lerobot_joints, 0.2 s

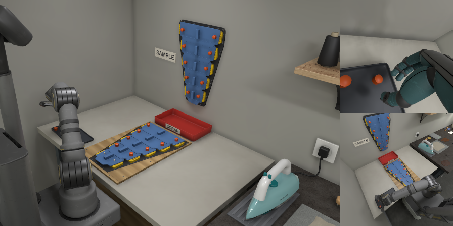R joints -62 30 9 85 -40 43 63, 308 489 49, -1 -1 -100, 86 51 -1, 32, tips 13 17 104, 18 62 105, 4 62 105. Torso joints 483. Base. Camera -379 -830 809, 66 60 -44, 69 -73 4
{"j1.pos": -62.1, "j2.pos": 29.7, "j3.pos": 8.8, "j4.pos": 84.7, "j5.pos": -40.0, "j6.pos": 42.7, "j7.pos": 62.5, "grip.pos": 40, "thumb_x.pos": 12.5, "thumb_y.pos": 16.9, "thumb_z.pos": 104.0, "index_x.pos": 17.8, "index_y.pos": 61.7, "index_z.pos": 105.0, "middle_x.pos": 3.6, "middle_y.pos": 62.0, "middle_z.pos": 105.4, "t1.pos": 482.9, "forward.pos": 0.0, "left.pos": 0.0, "turn_left.pos": 0.0}

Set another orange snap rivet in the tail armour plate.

{"j1.pos": -64.6, "j2.pos": 34.1, "j3.pos": 7.6, "j4.pos": 80.4, "j5.pos": -41.8, "j6.pos": 43.5, "j7.pos": 65.8, "grip.pos": 40, "thumb_x.pos": 12.6, "thumb_y.pos": 16.8, "thumb_z.pos": 104.0, "index_x.pos": 17.6, "index_y.pos": 62.6, "index_z.pos": 105.8, "middle_x.pos": 3.6, "middle_y.pos": 62.3, "middle_z.pos": 105.5, "t1.pos": 482.9, "forward.pos": -0.1, "left.pos": 0.0, "turn_left.pos": 0.0}
